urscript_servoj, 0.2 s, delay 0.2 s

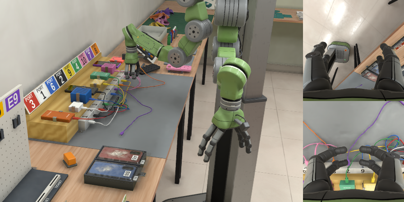R joints 50 -19 39 90 120 146 10, 282 -453 118, -5 1 -100, 48 87 -1, 26, tips 18 -21 130, 18 21 131, -18 21 131, -18 -21 131. L joints 66 -16 84 47 116 152 -124, 248 577 256, 0 0 -100, 99 10 0, 126, tips 18 74 147, 18 -74 147, -18 -74 147, -18 74 147. Torso joints 819. Base. Camera 785 1532 893, -27 -87 -41, -96 28 3
servoj([0.8776, -0.3345, 0.6801, 1.5669, 2.0865, 2.5473, 0.1666]) # right
rq_move(203) # right
set_thumb([0.018, -0.021, 0.130]) # right
set_index([0.018, 0.021, 0.131]) # right
set_middle([-0.018, 0.021, 0.131]) # right
set_ring([-0.018, -0.021, 0.131]) # right
servoj([1.1540, -0.2812, 1.4653, 0.8127, 2.0323, 2.6554, -2.1639]) # left
rq_move(0) # left
set_thumb([0.018, 0.074, 0.147]) # left
set_index([0.018, -0.074, 0.147]) # left
set_middle([-0.018, -0.074, 0.147]) # left
set_ring([-0.018, 0.074, 0.147]) # left
set_torso([0.819])
set_base([0.000, 0.000, 0.0000])

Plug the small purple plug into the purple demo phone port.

servoj([0.6809, -0.3777, 0.7460, 1.5938, 1.9804, 2.6853, 0.2502]) # right
set_middle([-0.018, 0.022, 0.131]) # right
set_ring([-0.018, -0.022, 0.131]) # right
set_base([0.000, 0.000, 0.0001])
